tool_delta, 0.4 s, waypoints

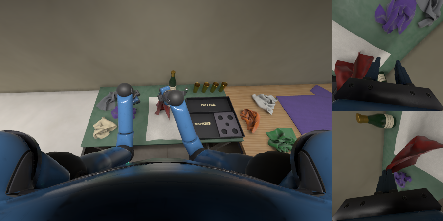R -30 555 438, -32 69 65, 31 72 -62, 2. L -208 636 460, 0 91 42, -51 -36 78, 41. Base. Head 0 60. Camera 915, 0 87 50, 100 0 0

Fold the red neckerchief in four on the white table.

R500483484506500500498 E500500
